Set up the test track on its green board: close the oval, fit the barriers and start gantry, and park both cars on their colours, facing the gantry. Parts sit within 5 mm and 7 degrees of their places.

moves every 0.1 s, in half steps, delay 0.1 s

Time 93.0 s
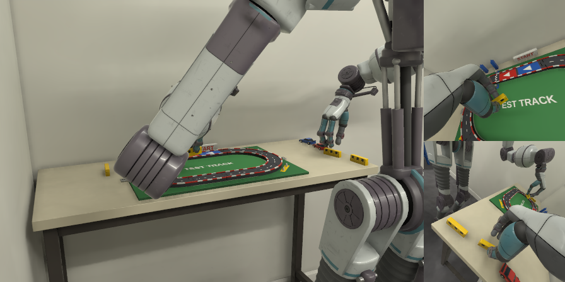C515 R613592605500600500420500441031t521532653i530583654m506584655e714488568 L488585566499600499560499420009t522457653i530428654m506429655e469558440

L583498586501550497500
L583498586501548497500
L583498584501548497500
L585498586503548497500
L585498586503550497500
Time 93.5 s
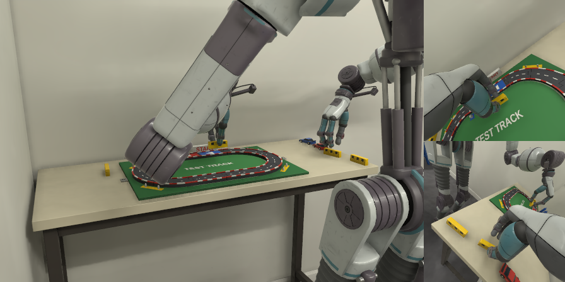C515 R613592605500600500420501441031t521532653i530583654m506584655e714488568 L509585587499600498522499402009t522457653i530428654m506429655e472557461

L585498586501550497500
L584496588501550497500e516480594
L583502586501548497500e520478595
L580508581501546497500
L568522568501538497500
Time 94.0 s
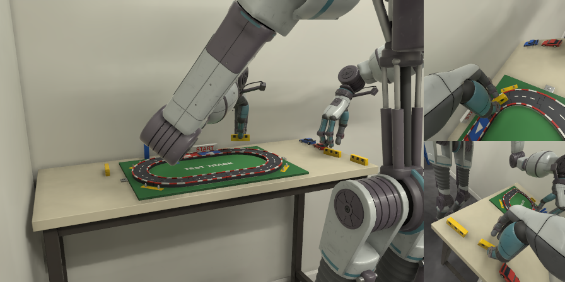C515 R613592605500600500420501441031t521532653i530583654m506584655e714488568 L530585608499600499479498402009t522457653i530428654m506429655e477553485

L553532555503530497500
L532540533504518499500
L514536514502508499500
L503522503
L500508500
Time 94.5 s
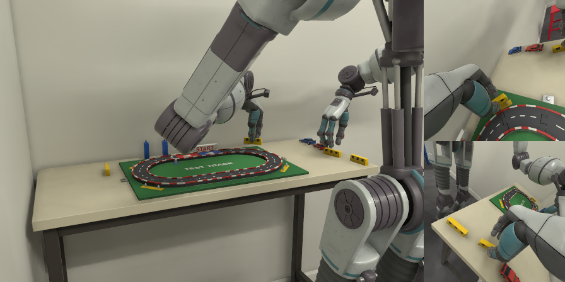C515 R613592605500600500420500441031t521532653i530583654m506584655e714488568 L539593617499600499462499408009t522457653i530428654m506429655e482552492

L500502500
hold
hold
hold
hold
L500508500504506500500
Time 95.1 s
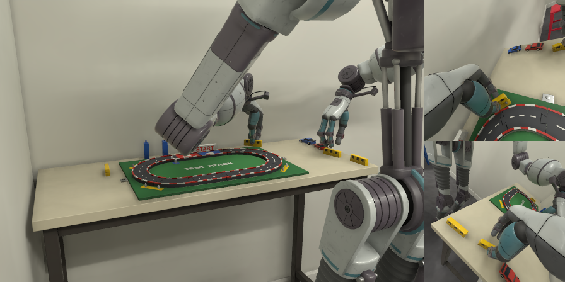C515 R613592605500600500420500441031t521532653i530583654m506584655e714488568 L540594617500600500462499408009t522457653i530428654m506429655e482553491

L499516498506508500500
L499520498504500500500
L499514498502494499500
L502510499502506499500
L499510498500522500500
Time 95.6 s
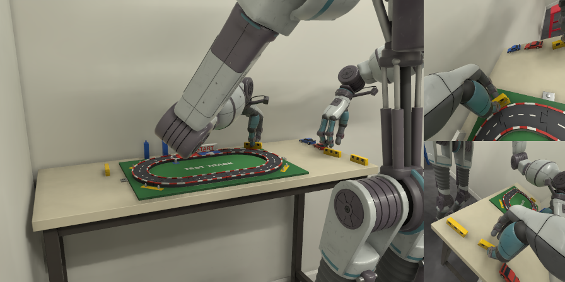C515 R613592605500600500420500441031t521532653i530583654m506584655e714487568 L540596617500600503459503409009t521457653i530428654m506429655e482554489

L499512498498514501500
L500514500498496501500
L501506502500488500500
hold
hold
